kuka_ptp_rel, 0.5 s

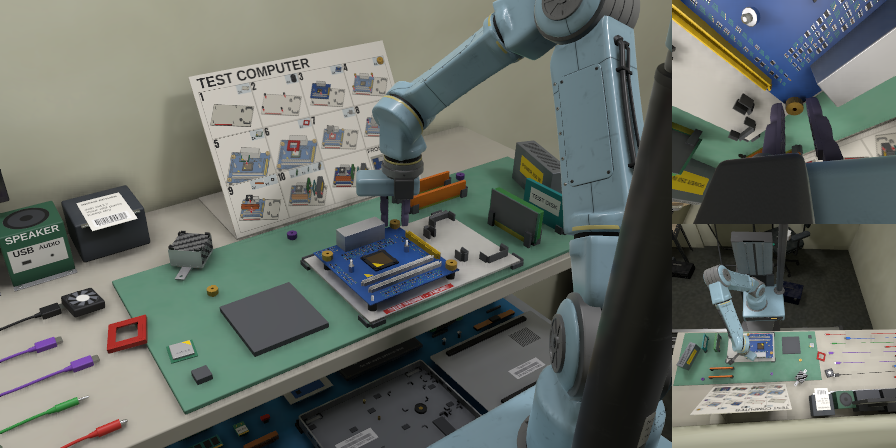R joints 40 36 44 110 -48 56 -139, 526 -69 52, 0 -1 -100, 56 83 -1, 23. Torso joints 464. Base. Camera -257 564 625, 73 -46 -50, -55 -84 -2

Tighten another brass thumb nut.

PTP_REL {A1 -0.07, A2 0.01, A3 -0.08, A4 -0.07, A5 0.46, A6 -0.55, A7 -0.89}
GRIP(10.2)
